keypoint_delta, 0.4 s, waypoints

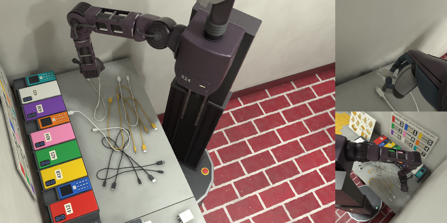R -189 1389 1073, -36 91 22, 52 0 86, 6, tips 15 26 90, 15 50 92, 6 38 53, -8 36 47, -18 35 43. Base. Camera 1450, 11 84 53, 99 -12 0

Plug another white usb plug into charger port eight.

R528504535499500481485500475t500505499i501495498m500500500r500499500l501500500 B500500499
